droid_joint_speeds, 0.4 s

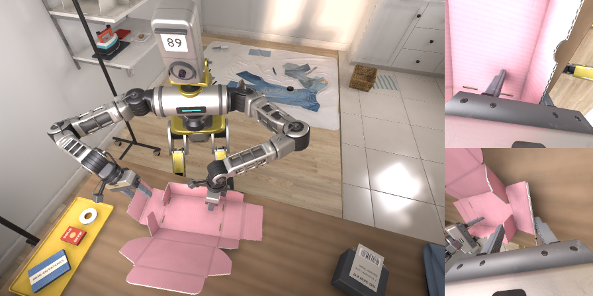R joints 75 64 -64 116 -77 79 62, 403 -185 95, 9 46 -88, -17 -87 -47, 63. L joints 100 32 -106 109 -82 71 -27, 396 70 15, -2 -13 -99, -98 18 0, 53. Torso joints 246. Base. Camera 834 91 850, -65 3 -76, 5 100 0

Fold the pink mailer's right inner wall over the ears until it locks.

[0.22, -0.46, -0.01, -0.11, -0.07, 0.14, 0.39, 0.49, 0.00, 0.00, 0.00, 0.00, 0.00, 0.00, 0.00, 0.51, 0.000, 0.000, 0.000, 0.000]
